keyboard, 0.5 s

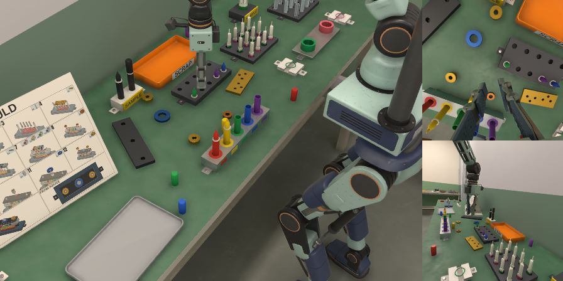R -21 925 1193, 1 100 0, -4 1 100, 27. Base. Camera 1051, 1 70 71, 100 -1 0

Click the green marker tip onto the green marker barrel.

> a19 f59 w42
